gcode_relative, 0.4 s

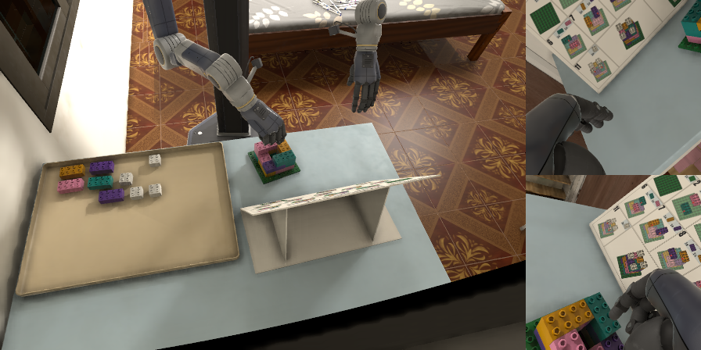R 466 144 119, -6 10 -99, 56 83 5, 23, tips 15 20 124, 15 73 125, 6 44 74, -10 40 66, -21 39 59. L 303 411 132, 0 0 -100, -100 0 0, 96, tips 15 12 123, 21 -106 124, 4 -106 125, -12 -107 122, -28 -104 102. Base. Camera 1063 81 836, -55 4 -84, 2 100 4

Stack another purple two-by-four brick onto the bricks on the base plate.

T1 G91 G1 X24.2 Y-78.5 Z-2.8 A-3.0 B-1.9 C-8.6 S23.0
